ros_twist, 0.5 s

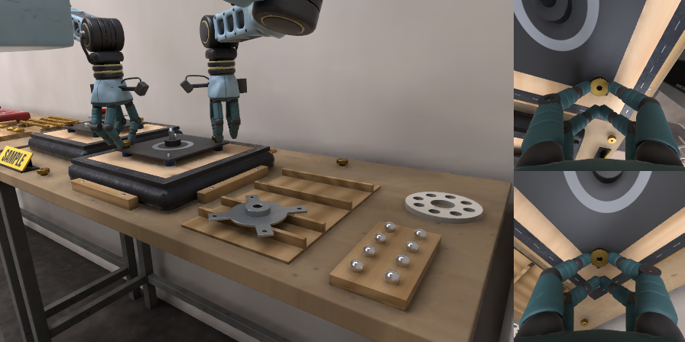R 439 -108 85, 0 0 -100, 64 77 0, 18, tips 18 -17 130, 19 17 131, -19 6 127, -19 -5 127. L 275 65 85, 0 0 -100, -96 -29 0, 19, tips 19 17 130, 19 -17 131, -19 -5 127, -19 6 127. Base. Camera -182 -669 255, 76 58 -30, 60 -80 -3

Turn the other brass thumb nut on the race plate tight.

right_twist: {linear: {x: -0.037, y: -0.006, z: -0.001}, angular: {x: 0.00, y: 0.00, z: -2.14}}
right_gripper: {position: 0.003}
right_thumb: {thumb_x: 0.000, thumb_y: 0.000, thumb_z: 0.000}
right_index: {index_x: 0.000, index_y: 0.000, index_z: 0.000}
right_middle: {middle_x: 0.000, middle_y: 0.000, middle_z: 0.000}
right_ring: {ring_x: 0.000, ring_y: 0.000, ring_z: 0.000}
left_twist: {linear: {x: 0.027, y: -0.005, z: 0.000}, angular: {x: 0.00, y: 0.00, z: -1.57}}
left_gripper: {position: 0.003}
left_thumb: {thumb_x: 0.000, thumb_y: 0.000, thumb_z: 0.000}
left_index: {index_x: 0.000, index_y: 0.000, index_z: 0.000}
left_middle: {middle_x: 0.000, middle_y: 0.000, middle_z: 0.000}
left_ring: {ring_x: 0.000, ring_y: 0.000, ring_z: 0.000}
cmd_vel: {linear: {x: 0.000, y: 0.000}, angular: {z: 0.000}}
